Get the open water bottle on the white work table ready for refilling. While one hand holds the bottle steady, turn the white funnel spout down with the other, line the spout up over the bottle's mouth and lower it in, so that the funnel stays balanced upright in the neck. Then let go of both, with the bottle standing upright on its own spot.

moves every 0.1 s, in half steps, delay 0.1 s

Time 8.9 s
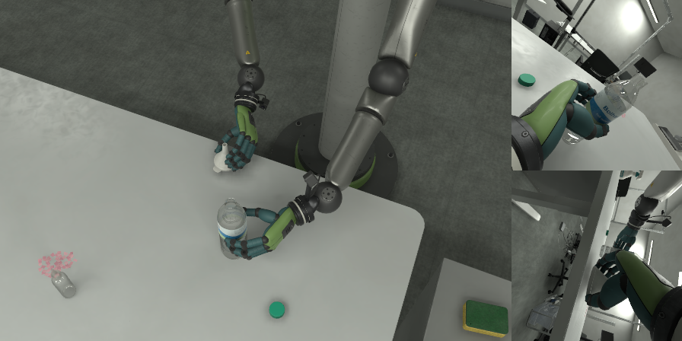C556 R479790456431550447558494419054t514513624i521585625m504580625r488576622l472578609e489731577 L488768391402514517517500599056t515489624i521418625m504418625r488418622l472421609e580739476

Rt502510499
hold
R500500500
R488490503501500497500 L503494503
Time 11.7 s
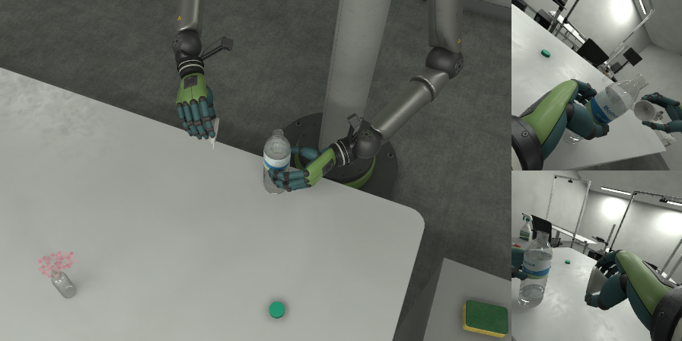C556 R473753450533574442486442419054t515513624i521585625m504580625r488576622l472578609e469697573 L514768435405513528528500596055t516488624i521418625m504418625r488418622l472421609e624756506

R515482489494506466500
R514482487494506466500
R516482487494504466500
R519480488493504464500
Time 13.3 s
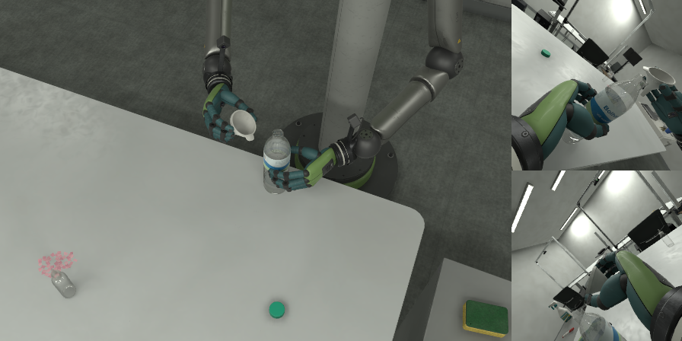C556 R491733438569496427429477434054t515513624i521585625m504580625r488576622l472578609e482713566 L514768435405513528528500596055t516488624i521418625m504418625r488418622l472421609e624756506

R522480486491502465500
R521480484491502465500
R521478484491500465500
R520478485491498465500
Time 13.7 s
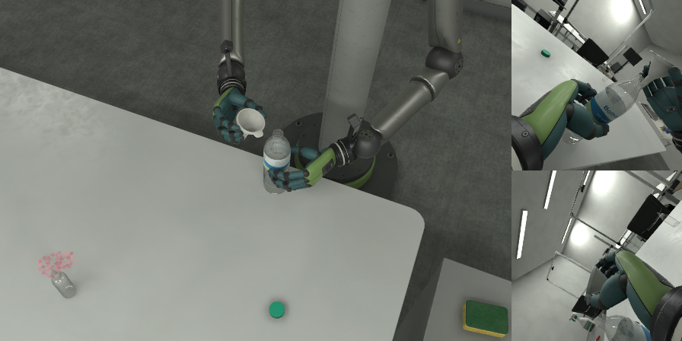C556 R496728435564472428424493435054t515513624i521585625m504580625r488576622l472578609e488717563 L514768435405513528528500596055t516488624i521418625m504418625r488418622l472421609e624756506

R516476487490498467500
R512476488490498472500
R508480492492498477500
R502488495496498486500
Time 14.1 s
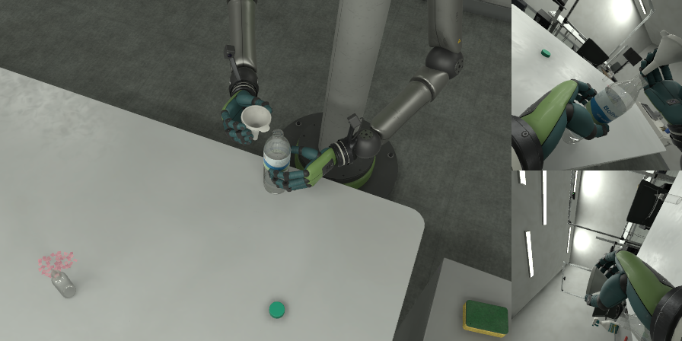C556 R499722432556453432425506434054t515513624i521585625m504580625r488576622l472578609e495719559 L514768435405513528528500596055t516488624i521418625m504418625r488418622l472421609e624756506

Ri498492500
hold
hold
R509502505
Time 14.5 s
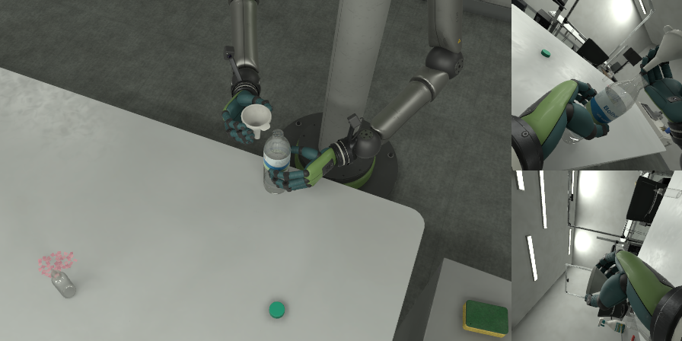C556 R499721432555450433426508433054t515513624i520585625m504580625r488576622l472578609e496719558 L514768435405513528528500596055t516488624i521418625m504418625r488418622l472421609e624756506

R519502509
R528502514498500501500
R531502517
R534504518e494518520
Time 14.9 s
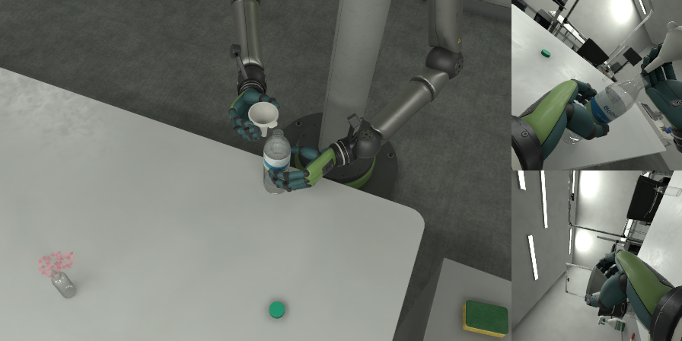C556 R504721434555450433426508433054t515513624i520585625m504580625r488576622l472578609e495722561 L514768435405513528528500596055t516488624i521418625m504418625r488418622l472421609e624756506

R534504518
R526506515
R519508509499498503500 Lt498491500i499505500m500504499r501502500
R511508504t500509499i500491499m501498500
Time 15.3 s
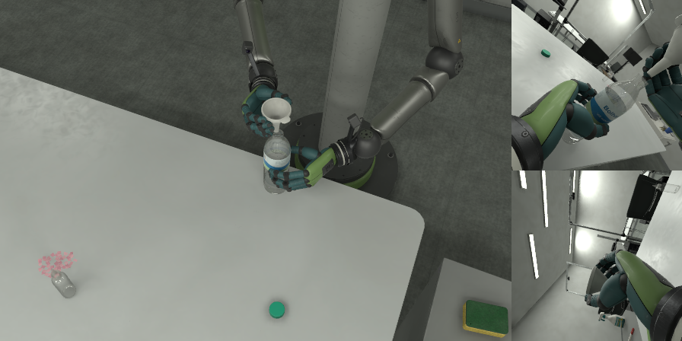C556 R510723438555450433426507433054t515513624i520585625m504580625r488576622l472578609e495726565 L514768435405513528528500596055t516488624i521418625m504418625r488418622l472421609e624756506

R503508501
hold
hold
hold
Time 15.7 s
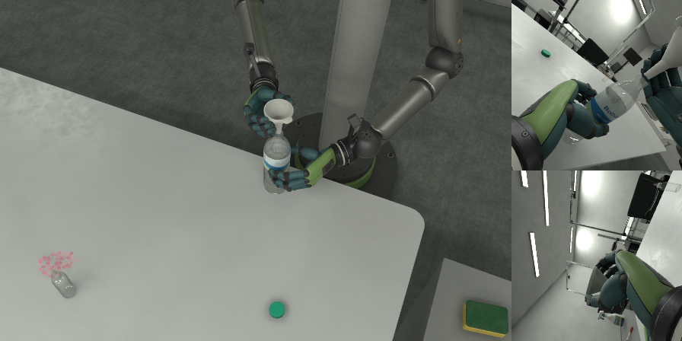C556 R511724438556451434426506433054t515513624i520584625m505579625r488576622l472578609e495726565 L514768435405513528528500596055t515489625i521419626m504419625r489419622l472421609e624756506

R502502499503500501500
R502502499503500503500
R499504498
R499506498502500504500
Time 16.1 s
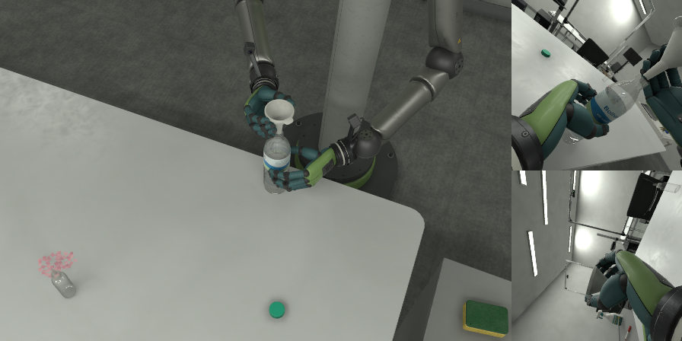C556 R511724438557452433426506433054t515513624i520584625m505579625r488576622l472578609e495726565 L514768435405513528528500596055t515488625i521419626m504419625r489419622l472421609e624756506

R500508500
R500508500
R500512500
R500514500
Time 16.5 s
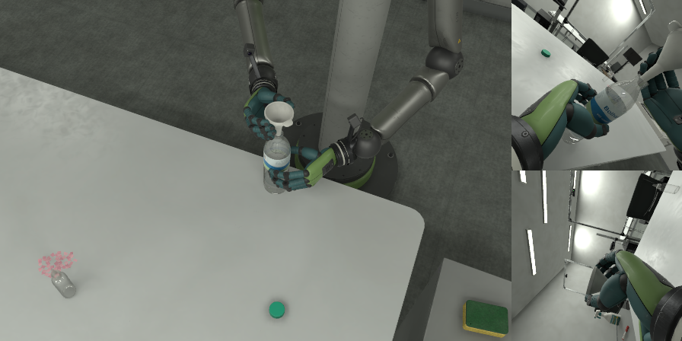C556 R511726438558454433426506433054t515513624i520584625m505579625r488576622l472578609e495726565 L514768435405513528528500596055t515488625i521419626m504419625r489419622l472421609e624756506

R500516500 Lt500491499
R502518499
R500520500
R500518500
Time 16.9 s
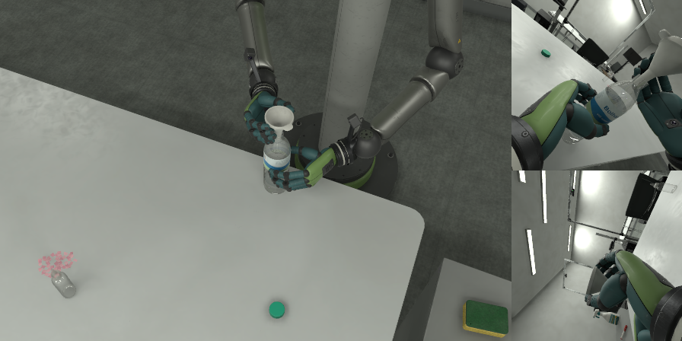C556 R511730438558454433426506433054t515513624i520584625m505579625r488576622l472578609e497727564 L514768435405513528528500596055t515488625i521419626m504419625r489419622l472421609e624756506

R500514500
R500508500
R500504500
hold
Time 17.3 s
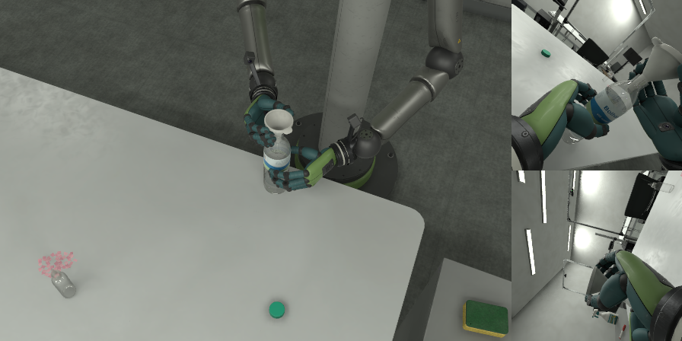C556 R511732438557454433426506433054t515513624i520584625m505579625r488576622l472578609e498727564 L514768435405513528528500596055t515488625i521419626m504419625r489419622l472421609e624756506

hold
hold
Rt500505500i500496500m500499500
Rt501500500i500499500m500499500
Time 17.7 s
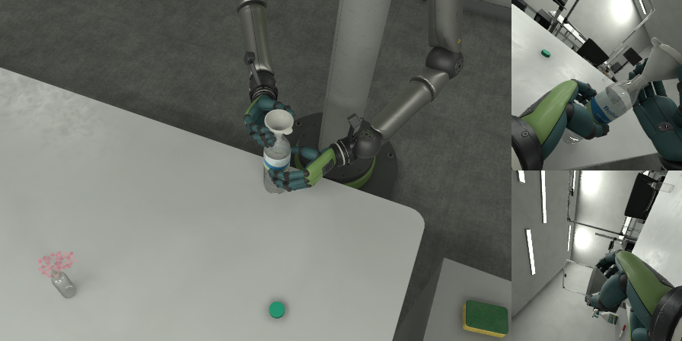C556 R511732438558454433426506433054t515513624i520584625m505579625r488576622l472578609e498727564 L514768435405513528528500596055t515489625i521419626m504419625r489419622l472421609e624756506

Rt500499500i500501500m500501500r500501500l500501500
Rt500499500i500502500m500502500r500502500l500502500
Rt500498500i500502500m500503500r500503500l500503500
Rt500497500i500503500m500503500r500504500l500504500
Rt500491500i500507500m500509500r500513500l500512499
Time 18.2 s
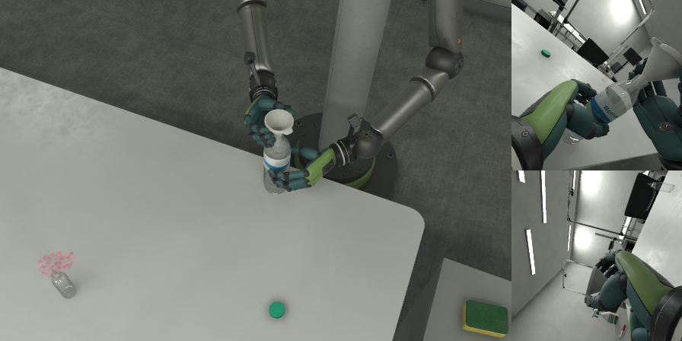C556 R511732438558454433426506433058t515511624i520587625m505581625r488578622l472580609e498727564 L514768435405513528528500596055t515488625i521419626m504419625r489419622l472421609e624756506

Ri500506500m500509500r500513500l500512499
Ri500502500
hold
Rm499501500
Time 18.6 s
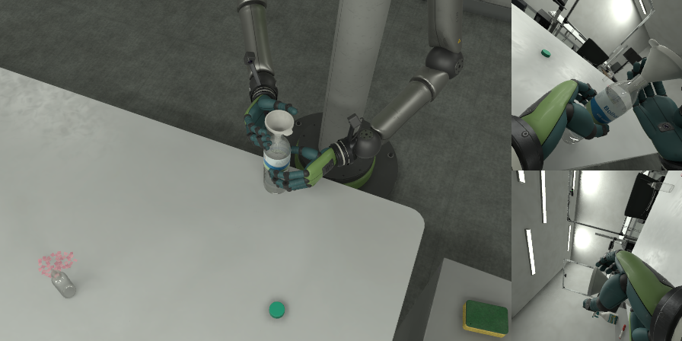C556 R511732438558454433426506433074t514502624i520593625m505591625r488591622l472593608e498727564 L514768435405513528528500596055t515488625i521419626m504419625r489419622l472421609e624756506

Ri501499500
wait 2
R494502507t500499500i500502500m500502500r500502500l500502499
R487502515t500498500
R478502525t500495500i500505500m500505500r500505500l500505498 Lr499502500
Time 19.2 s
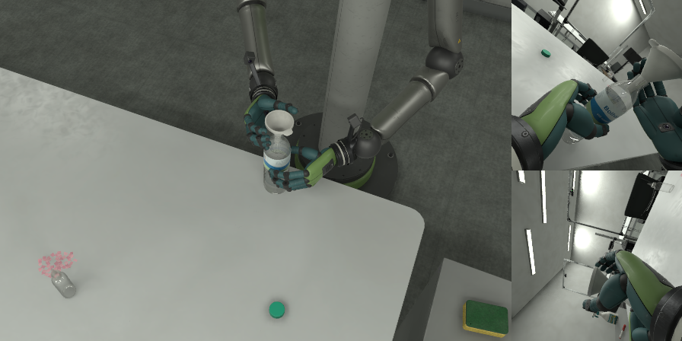C556 R511733438558454433426506433075t514501624i521592625m504592625r488592622l472593608e498727564 L514768435405513528528500596055t515488625i521419626m504419625r489419622l472421609e624756506

R474504531t501498500i500502500m500502500r500502500l500503499
R472504532t501494500i500506500m500506500r500506500l500507497
R471502528t500498500i500502500m500502500r500502500l500502499 L500502500
R463502525t500494500i500505500m500506500r500506500l500505498 L498496496
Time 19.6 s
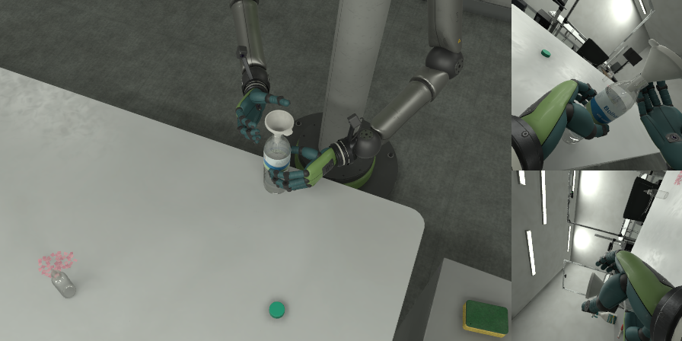C556 R506733444557454433426506433084t515497624i521597625m504596625r488597622l472597606e492729571 L514768435405513528528500596055t515488625i521419626m504419625r488419622l472421609e624756506

R454500520 L495488489
R441498515i500503500 L487486475500498500500
R431498508 L478490464500496500500
R431498506 L470494452500494500500
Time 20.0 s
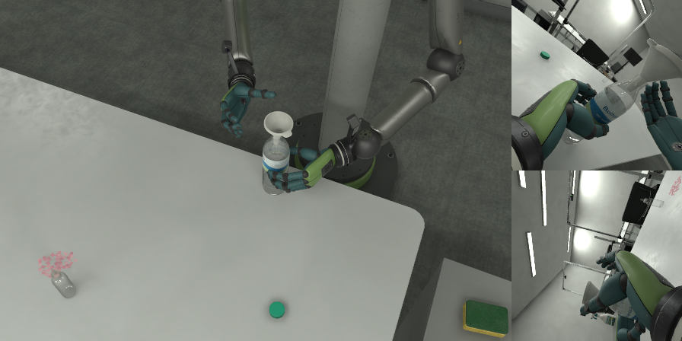C556 R495733449557454433426506433095t515491624i521602625m504602625r487603622l472601604e486727575 L512766433405514527528500596055t515488625i521419626m504419625r487419622l472421609e623755503

R439498505e481474495 L467496440500494500500
R452498505e485478496 L467496438499496498500
R468498503 L467498438499496498500
R483500501 L467500438500496500500
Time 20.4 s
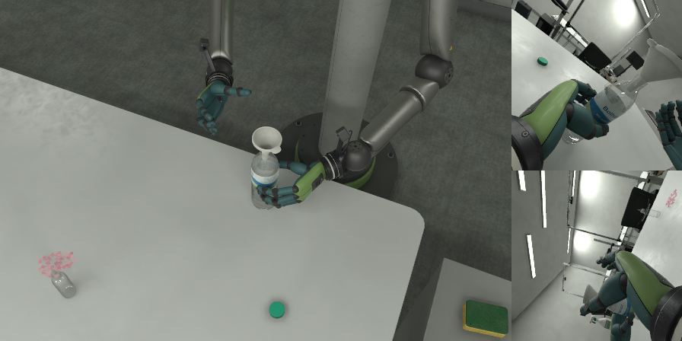C556 R482733450558454433426506433096t515491624i521602625m504602625r488603622l472602604e482722574 L505765421404514524524500597055t515489625i521419626m504419625r487419622l472421609e614754495

R496500500 L465500439500496500500
L465500439500494500500
L464500437499494498500
L466502441499496498500
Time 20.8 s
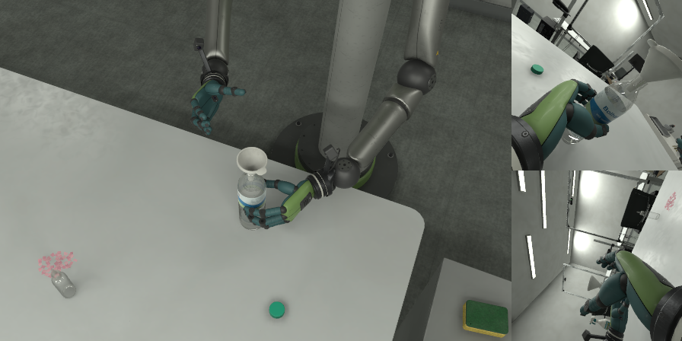C556 R480733450557454433426506433096t515491624i521602625m504602625r488603622l472602604e482721573 L498765407403513521521500598055t515489625i521419626m504419625r487419622l472421609e599751487

L469502439499494498500
L473506448
L478508459500496500500
L484510474500496500500
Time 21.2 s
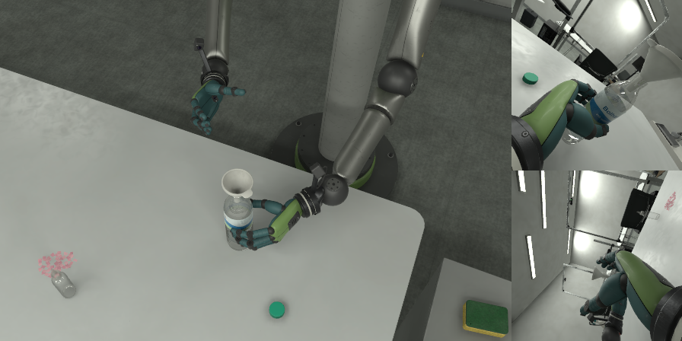C556 R480733450557453433426506433096t515491624i521602625m504602625r488603622l472602604e482721573 L491766394403514518518500598055t515489625i521419626m504419625r487419622l472421609e585743479

L493512488
L498508496
hold
hold
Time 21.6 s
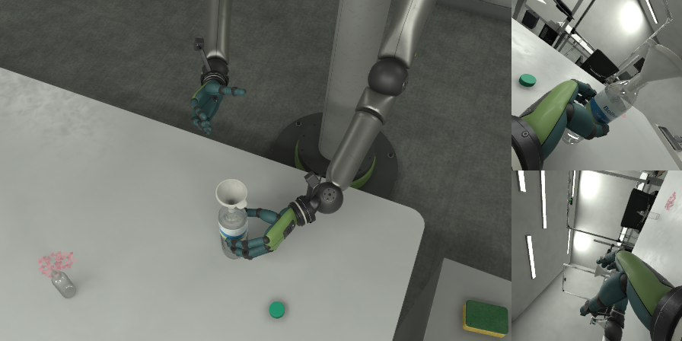C556 R480733450557453433426506433096t515491624i521602625m504602625r488603622l472602604e482721573 L488768390402513517517500599055t515489625i521419626m504419625r487419622l472421609e579739476

Lt499492500i500503500m500502500
Lt500497500i500501500m500501500r500501500
Lt500501500i500499500m500499500r500499500
Lt500501500i500499500m500499500l500499500
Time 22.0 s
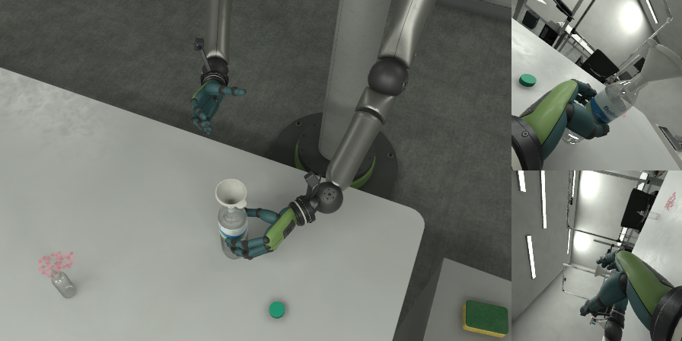C556 R480733451557454433426506433096t515491624i521602625m504602625r488603622l472602604e482721573 L488768390402514516517500599055t516489625i521419626m504419625r487419622l472421609e579739476

Lt500501500i500498500m500498500r500498500l500497500
Lt499502500i500497500m500497500r500497500l500496500
Lt499504500i500495500m500495500r500495500l500495500
L499500498t499508500i500492500m500492500r500491500l500489498
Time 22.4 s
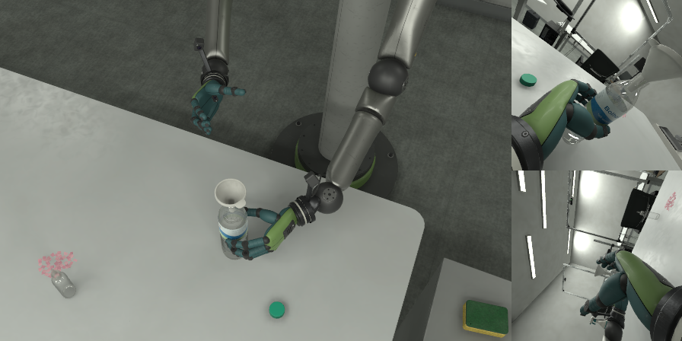C556 R480733450557454433426506433096t515491624i521602625m504602625r488603622l472602604e482721573 L488768391402514516517500599060t516492625i521416626m504416625r487417622l472418610e579739476

Lt500506500r500492500
hold
Lt500502500i500497500m500497501r500497500l501497499
L508500499
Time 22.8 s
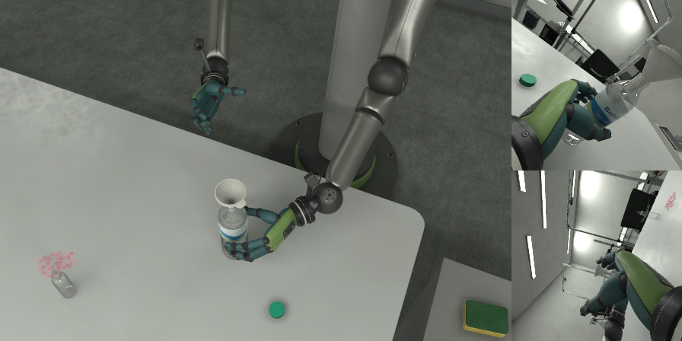C556 R480733450557454433426506433096t515491624i521602625m504602625r488603622l472602604e482721573 L488768390402514516517500599075t515498625i521409626m504409625r487408622l472407608e579739476

L516500497t500502500i500497500m500497500r500497500l500498499
L527498497t500504500i500496500m500496500r500496500l500497499
L537496495t500503500i500497500
L545498494t500506500i500495500m500494500r500494500l500495498
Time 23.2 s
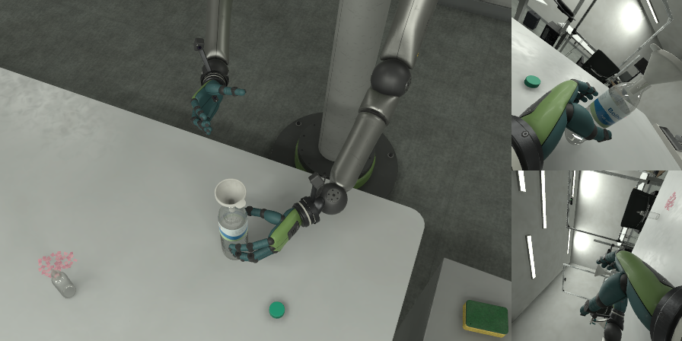C556 R480733450557454433426506433096t515491624i521602625m504602625r488603622l472602604e482721573 L492768390402514516517500599081t515501625i521405626m504405626r487405622l472404607e582740477

L546498491t500503500i500497500m500497500r500497500l500498499
L546494491t500504499i500496499m500495499r500495500l500496498
L547488493i500497500e549508498
L553478492m500498500e557508497
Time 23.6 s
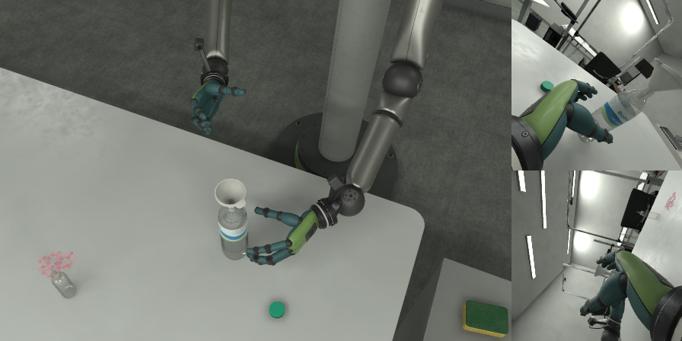C556 R480733450557454433426506433096t515491624i521602625m504602625r488603622l472602604e482721573 L502767388402514516517500599091t515506625i521400626m504400626r487399622l472401605e590743477

L559472490
L557472491
L549474492
L539480494
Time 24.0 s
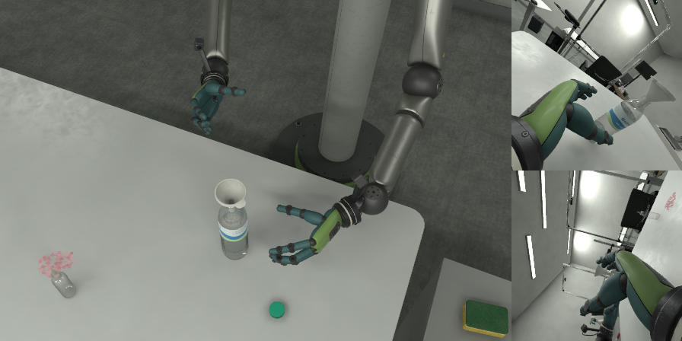C556 R480733450557454433426506433096t515491624i521602625m504602625r488603622l472602604e482721573 L514762386402514516516500599096t515508624i521397625m504398625r487397622l472398604e602744477

L526486495
L514492498
hold
L502500499
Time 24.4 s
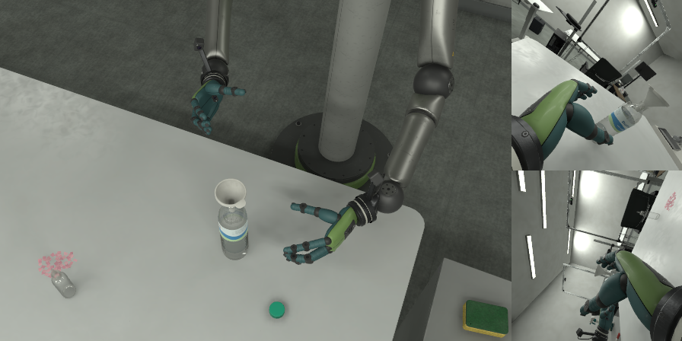C556 R480733450557454433426506433096t515491624i521602625m504602625r488603622l472602604e482721573 L520758385402514516517500599096t515508624i521397625m504398625r487397622l472398604e608744476

hold
hold
hold
hold
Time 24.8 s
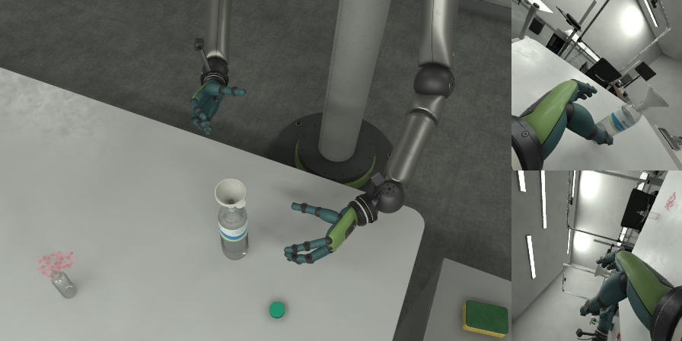C556 R480733450557454433426506433096t515491624i521602625m504602625r488603622l472602604e482721573 L521758385402514516517500599096t515508624i521397625m504398625r487397622l472398604e608744476

hold
hold
hold
hold
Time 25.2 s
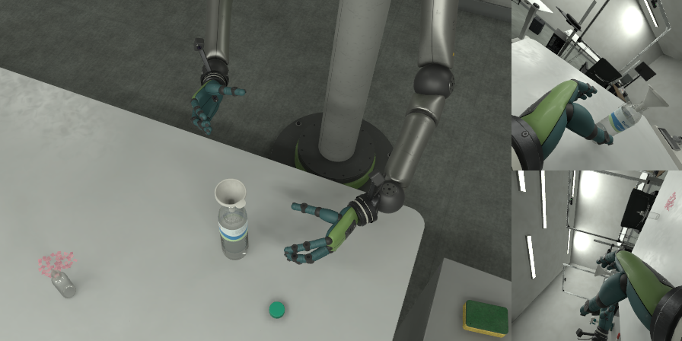C556 R480733450557454433426506433096t515491624i521602625m504602625r488603622l472602604e482721573 L521758385402514516517500599096t515508624i521397625m504398625r487397622l472398604e608744476

hold
hold
hold
hold
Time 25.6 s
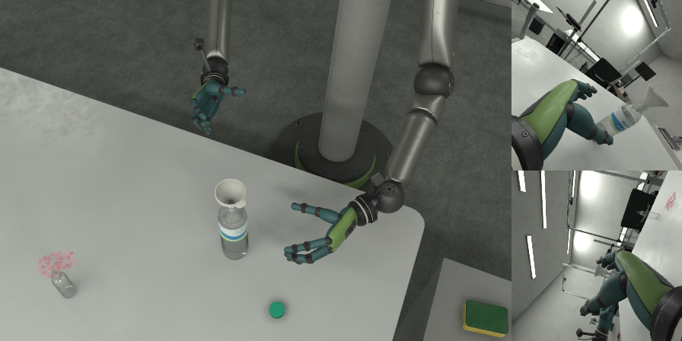C556 R480733450557454433426506433096t515491624i521602625m504602625r488603622l472602604e482721573 L521758385402514516517500599096t515508624i521397625m504398625r487397622l472398604e608744476

done
